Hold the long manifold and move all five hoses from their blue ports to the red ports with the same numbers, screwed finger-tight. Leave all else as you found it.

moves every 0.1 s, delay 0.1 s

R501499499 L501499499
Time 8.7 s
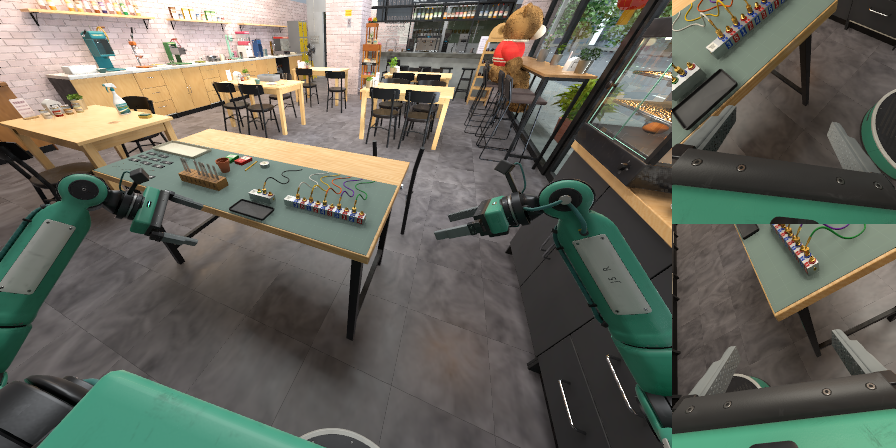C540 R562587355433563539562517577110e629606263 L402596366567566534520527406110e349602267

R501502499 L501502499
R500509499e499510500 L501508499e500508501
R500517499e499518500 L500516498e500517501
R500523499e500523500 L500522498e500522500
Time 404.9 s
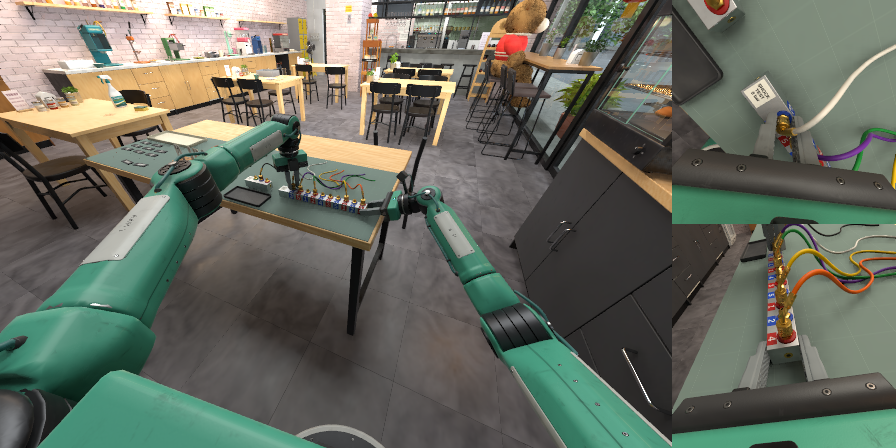C540 R528615404414537535537500593035e593612295 L466611430500600498593501537018e431560344

L501499498501554500500
L501499498500556500500
L501499498500556500500
L501498499500556500500
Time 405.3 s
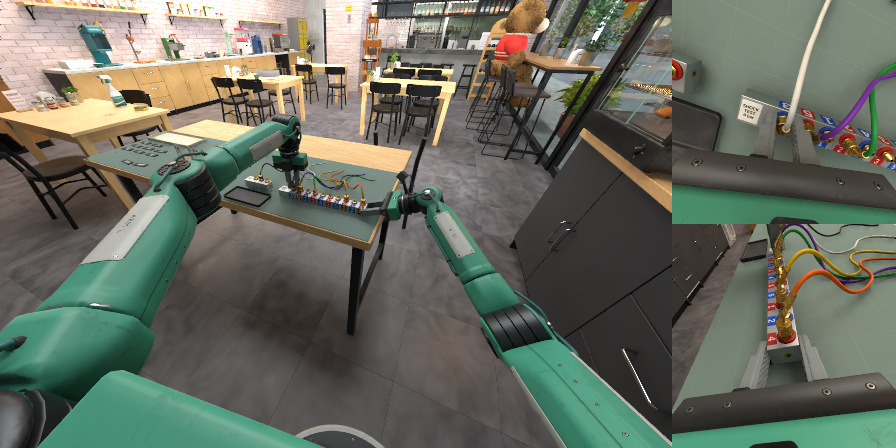C540 R528615404414537535537500593035e593612295 L466611430499600499591500459018e430560344

L501498499500555500500
L500499498500547500492
L500499497500509500500
R500498498500500500500 L499498499500488500500
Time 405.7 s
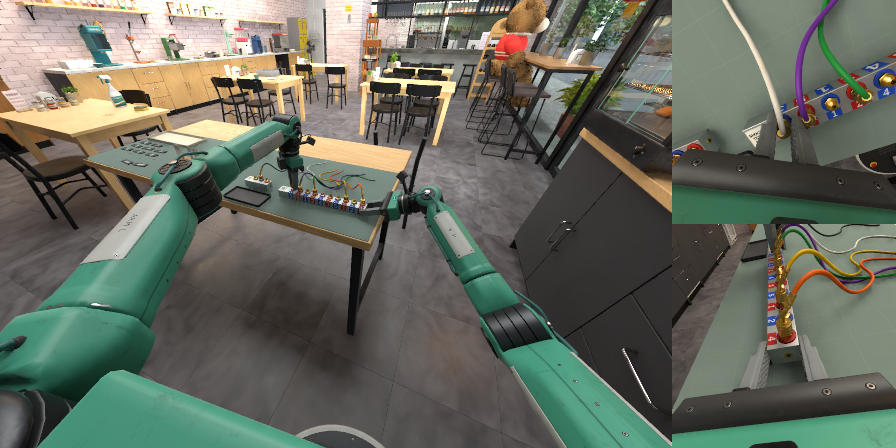C540 R527615404414537534537500593035e592612295 L466611430500600499544500410015e430560344

L500498499
L500498499500498500493
hold
hold
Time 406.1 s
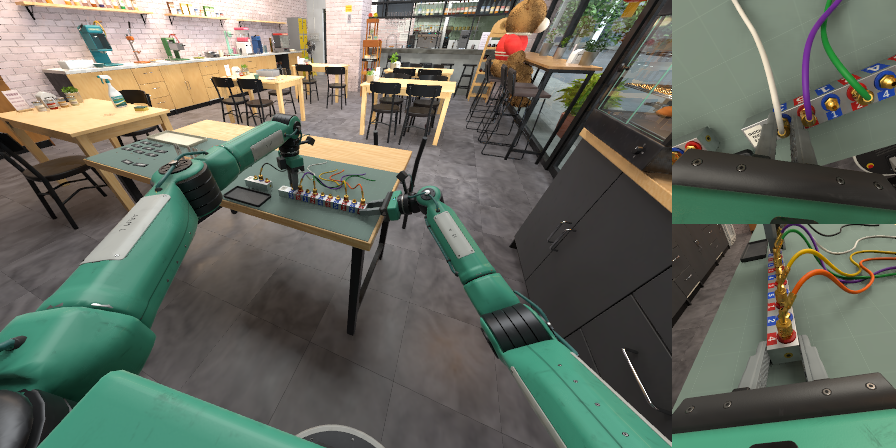C540 R527615404414537535537500593035e593612295 L466611430500600499554499416015e431560344

L498498497501500500510
L497498496501500500503
hold
hold
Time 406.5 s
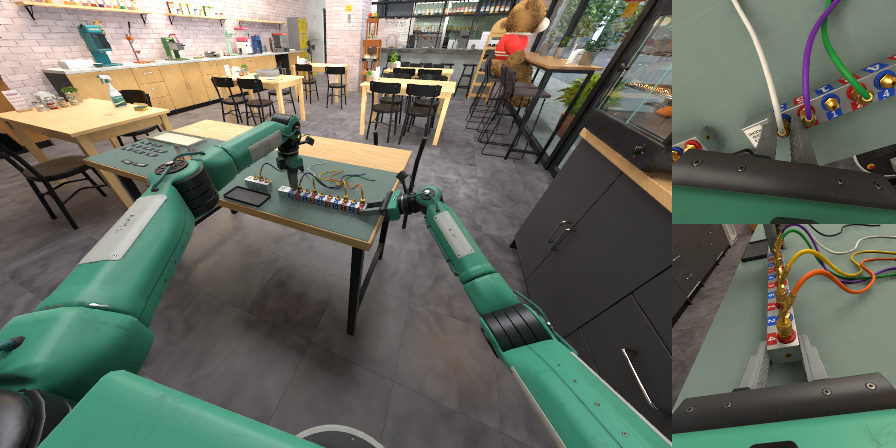C540 R527615404414537534537500593035e592612295 L466611430500600499554500416015e429560344

L498498498
hold
hold
hold
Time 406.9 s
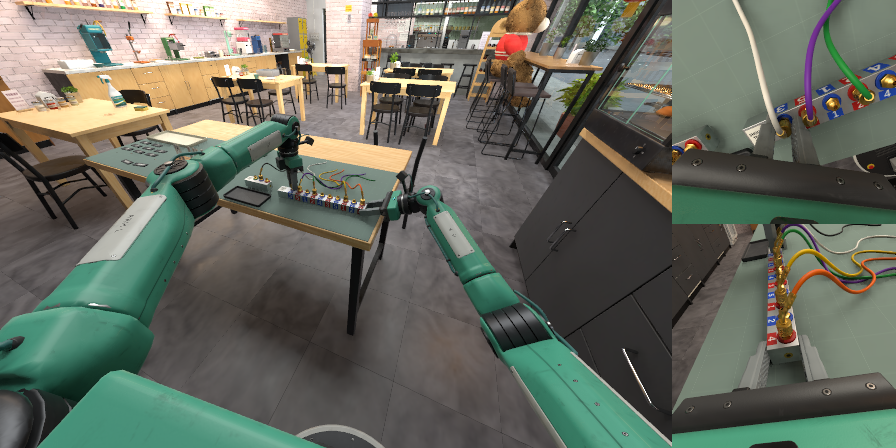C540 R527615404414537534537500593035e592612295 L466611430500600499554500416018e429560344

L497497496
L496497495
hold
L498497497
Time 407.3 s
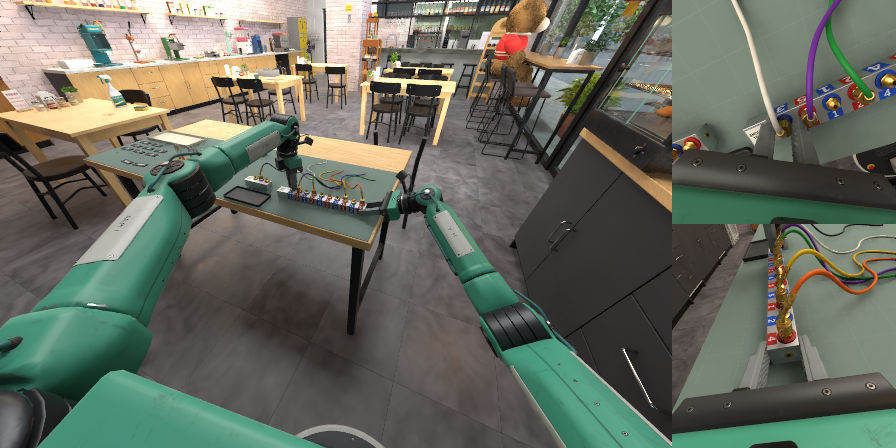C540 R527615404413537533536500593035e592612295 L465611429500600500554500416018e427560343

hold
hold
L498498496
L497498495
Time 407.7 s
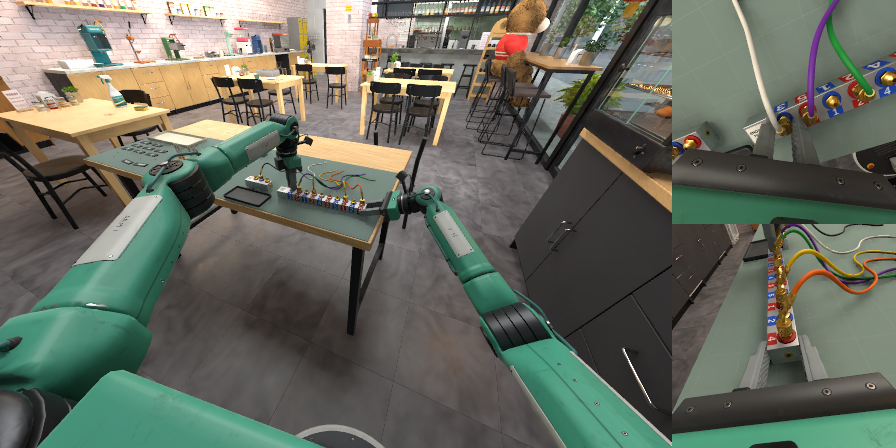C540 R527615404413537533536500593035e592612295 L465611429500600499554500416018e426560343

hold
hold
hold
R502499499500501500500 L502499498499505500500
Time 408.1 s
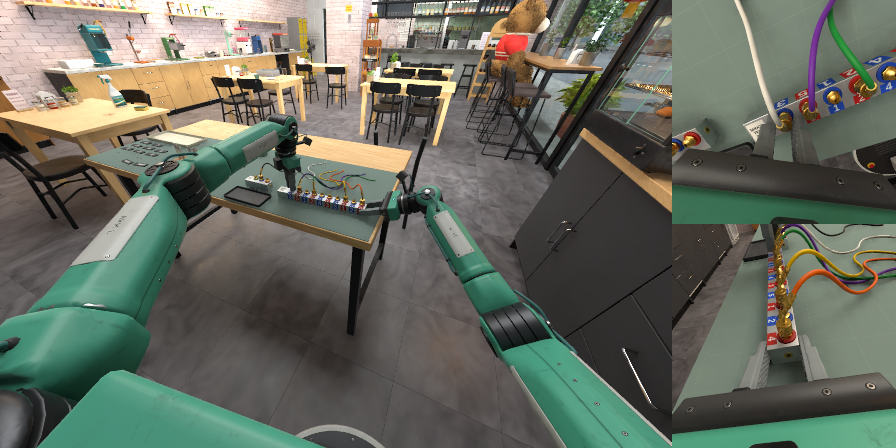C539 R524610408413537533536500593035e588607299 L460606432500600499554500416018e421555347

R502499499500500500500 L502499499499511500500
L502499499500514500500
L502499498500513500500
L501499498500508500500
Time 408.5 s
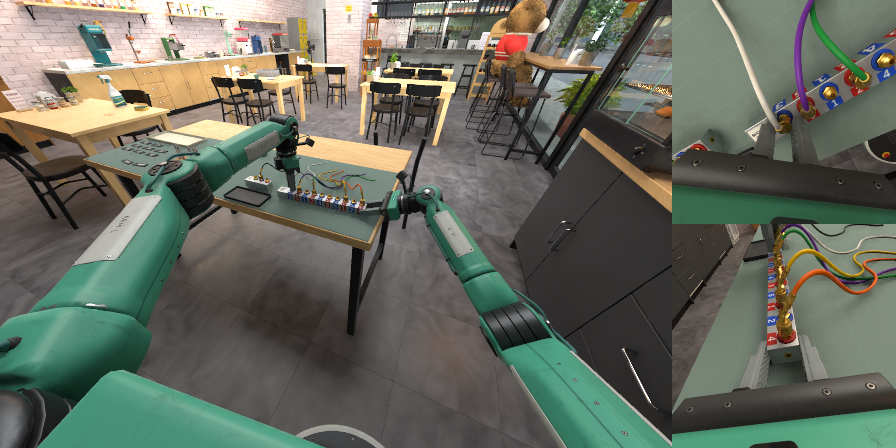C540 R527615404413537533536500593035e592612295 L464611428500600498538499407018e426560343

hold
hold
hold
hold
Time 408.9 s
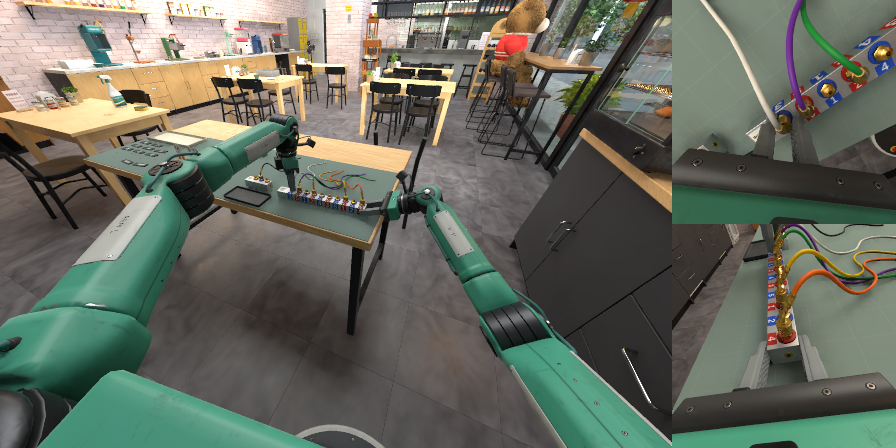C540 R527615404413537533536500593035e592612295 L465611428500600498535499406018e427560343

L501498498500500500492
hold
hold
L501498499500496500500
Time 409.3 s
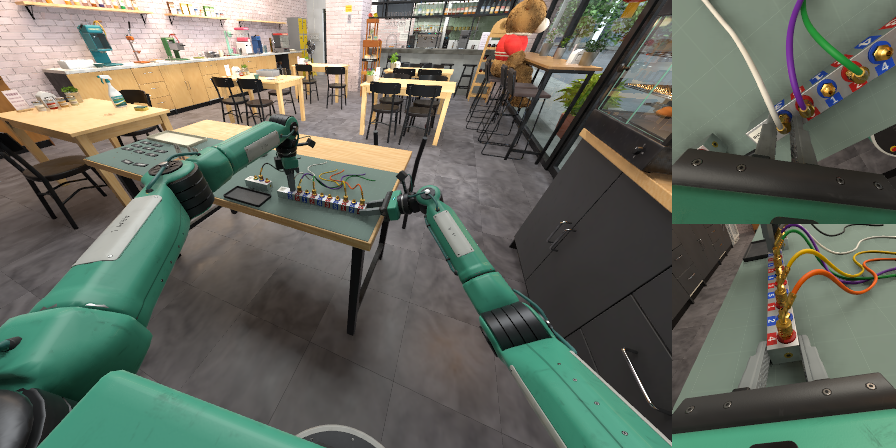C540 R527615404413537533536500593035e592612295 L465611428500600498535498406015e427560343

L501498499500476500493
L501498498500456501500
L501498498500447501500
L501498498500445501500
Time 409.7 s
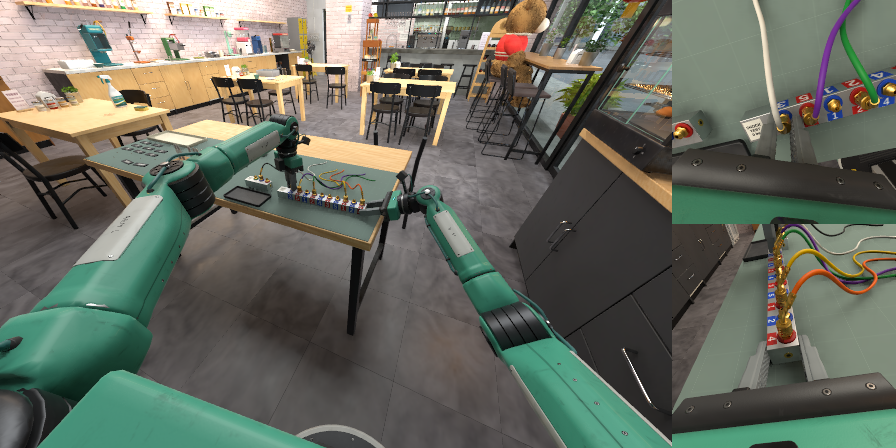C540 R527615404413537533536500593035e592612295 L465611428500600498579499439015e427560343

L501498499501445501500
L500498499501444501500
L500498499500444501500
L500498498500448501510
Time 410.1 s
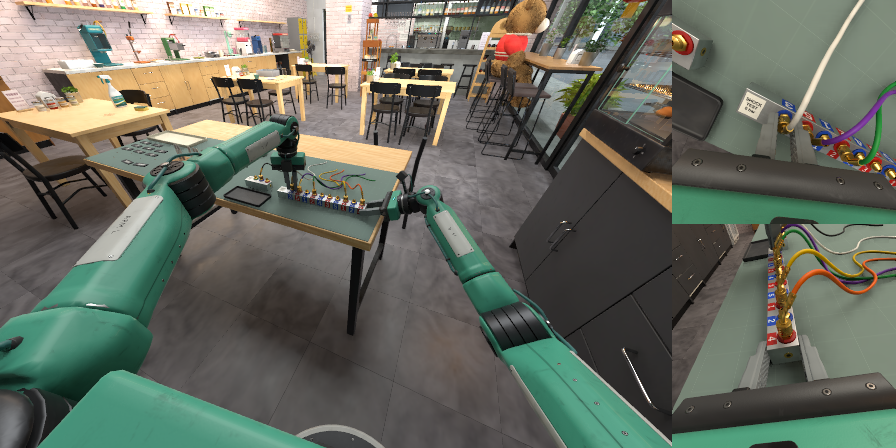C540 R527615404413537533536500593035e592612295 L465611428500600498598501518015e428560344

L500498498501467501503
hold
L500499499500498500500
L501499499500504500500
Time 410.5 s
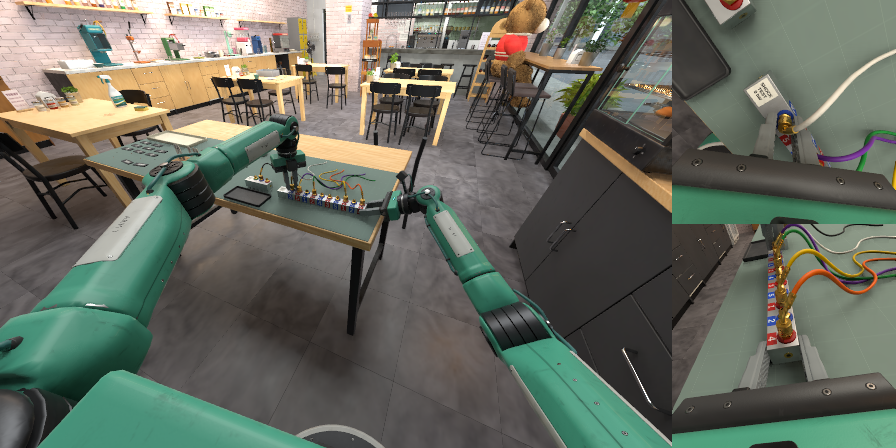C540 R527615404413537533536500593035e592612295 L465611428500600498589501546018e427561343

L501499498500524500500
L501498498500544500500
L500498498500554499500
L501499498500555499500
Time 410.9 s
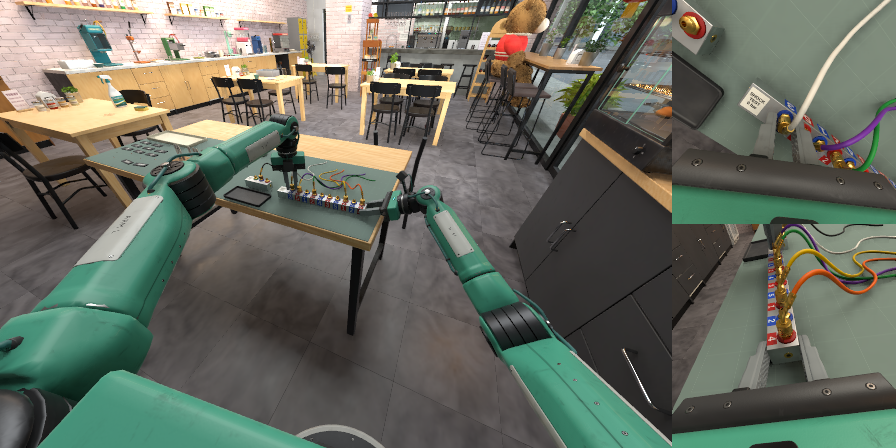C540 R527615404413537533536500593035e592612295 L465611428500600498600500492018e427560343

L500499498500556500500
L501498498500555500500
L501498499500556499500
L501499499500548499492
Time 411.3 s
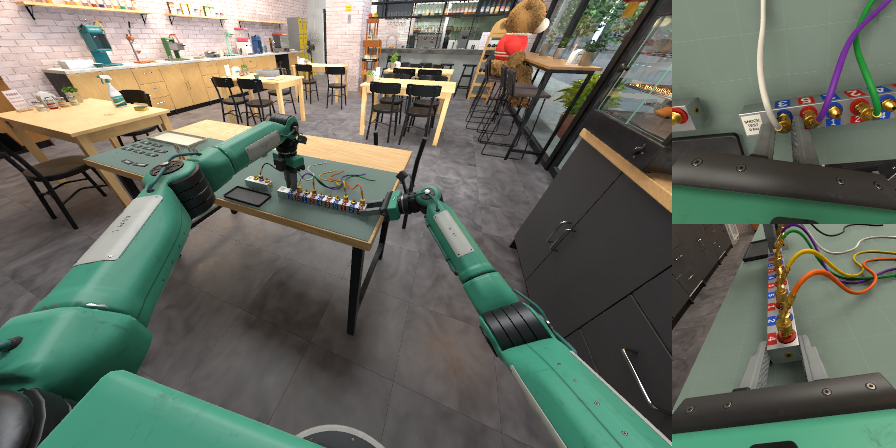C540 R527615404413537533536500593035e592612295 L465611428500600498561498421018e427560343

L500499498500509500500
L501498498500468501500
L500498498500448501493
L500498498501445501500
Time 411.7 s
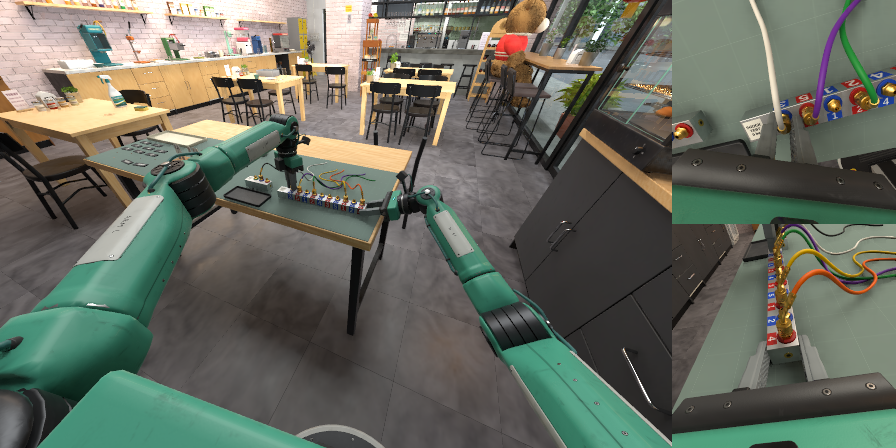C540 R527615404413537533536500593035e592612295 L465611428500600498579499439015e427560344

L500498498501444501500
L500499498500444501500
L500499498500444501500
L500499498500449501510
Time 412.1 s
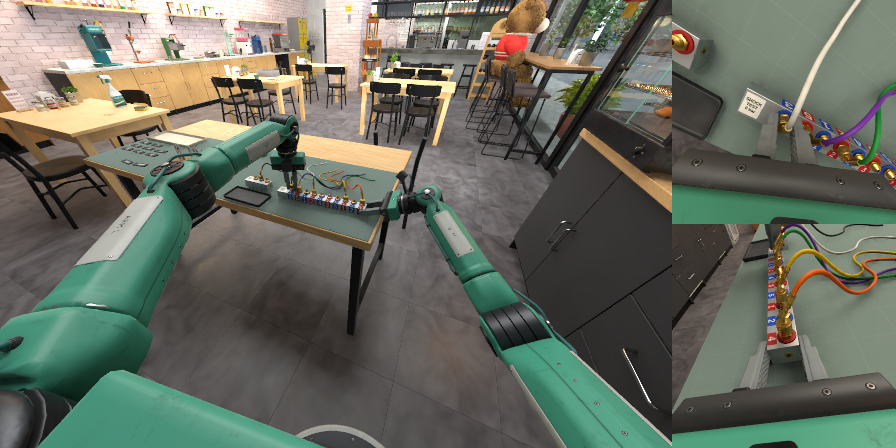C540 R527615404413537533536500593035e592612295 L465611428500600498598500518015e427561343

L500499498500468501503
hold
L501498498500498500500
L501498498500503500500
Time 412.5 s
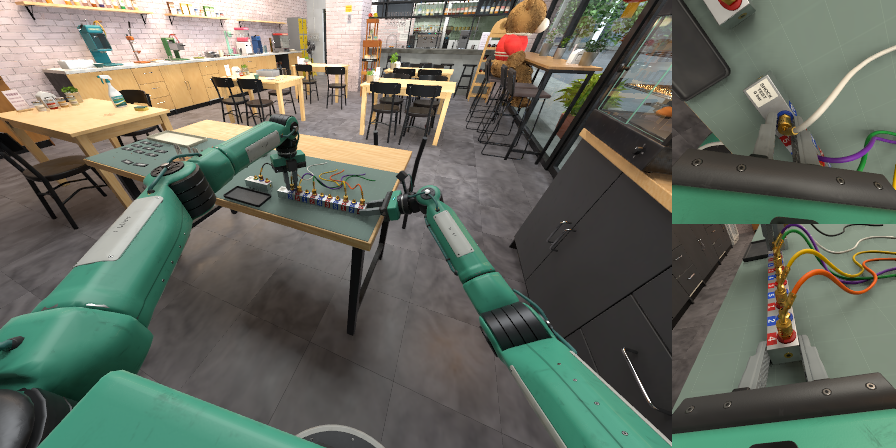C540 R527615404413537533536500593035e592612295 L465611428500600498589501545018e427561343

L501498498500523500500
L501498498500545500500
L500499499500554500500
L500499499500555499500
